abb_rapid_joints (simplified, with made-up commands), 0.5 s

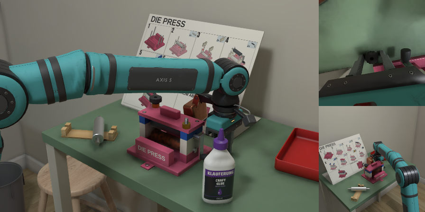R joints 41 19 81 0 81 -116, 650 -516 14, 0 0 -100, -97 26 0, 48. Camera -274 -767 578, 82 40 -41, 43 -90 -1
MoveAbsJ [41.2,18.5,80.9,0.0,80.6,-116.2], v10, fine, tool0;
g_MoveTo 47.5;

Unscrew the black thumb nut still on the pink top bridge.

MoveAbsJ [40.9,18.0,74.6,-0.1,87.1,-94.9], v150, fine, tool0;
